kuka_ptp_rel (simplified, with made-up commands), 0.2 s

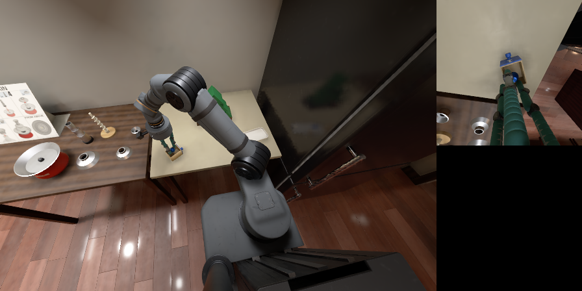R joints -3 -48 42 91 -15 55 69, 476 330 861, 0 0 -100, -54 -84 0, 33. Torso joints 721. Camera 9 156 1542, 54 -10 -84, -18 -98 0

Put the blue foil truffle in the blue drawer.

PTP_REL {A1 2.45, A2 -3.07, A3 2.43, A4 -0.94, A5 0.54, A6 -1.81, A7 1.16}
GRIP(31.9)
